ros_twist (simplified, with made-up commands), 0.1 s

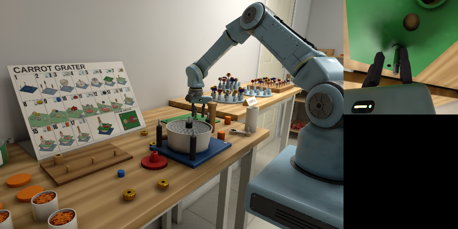R 608 -159 30, -4 7 -100, 86 51 0, 32. Camera -3 691 328, 64 -72 -28, -75 -67 2

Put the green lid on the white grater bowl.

twist: {linear: {x: 0.000, y: 0.000, z: 0.000}, angular: {x: 0.00, y: 0.00, z: 0.00}}
gripper: {position: 0.032}
